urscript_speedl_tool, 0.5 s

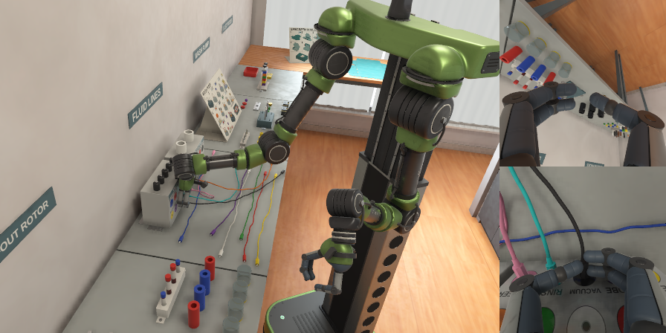R -195 1002 1295, -7 100 1, -12 0 -99, 2, tips 0 -8 125, 12 10 130, -12 12 131. L 216 806 723, -46 88 -12, 51 15 -84, 17, tips 0 18 129, 12 -16 130, -12 -16 130. Base. Camera 1895, 4 53 85, 100 -7 0

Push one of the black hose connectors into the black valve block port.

speedl(in_tool([0.011, 0.001, -0.001, 0.00, -0.02, -0.02]), a=5) # right
rq_move(255) # right
set_thumb([0.000, 0.000, 0.000]) # right
set_index([0.000, 0.000, 0.000]) # right
set_middle([0.000, 0.000, 0.000]) # right
speedl(in_tool([0.001, 0.001, -0.001, 0.00, 0.00, 0.00]), a=5) # left
rq_move(219) # left
set_thumb([0.000, 0.000, 0.000]) # left
set_index([0.000, 0.000, 0.000]) # left
set_middle([0.000, 0.000, 0.000]) # left
set_base([-0.001, 0.000, 0.000])
